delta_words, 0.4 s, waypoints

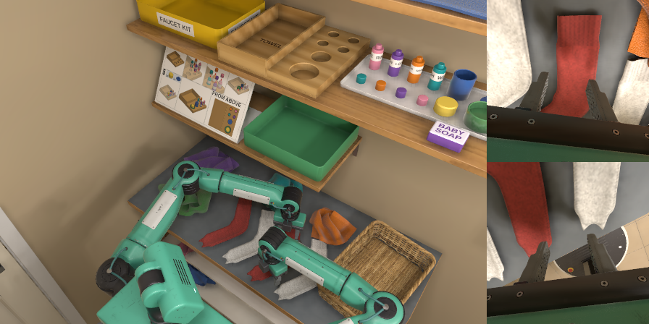R 53 1293 711, -1 100 -2, 52 -1 -85, 52. L 126 1309 893, 0 100 -1, 95 0 -32, 52. Base. Camera 1362, -3 71 70, 100 4 0

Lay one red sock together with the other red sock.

R left 30 down 33 away 41 cw 2 close 12 L right 14 down 12 away 31 ccw 5 close 12 B500500500
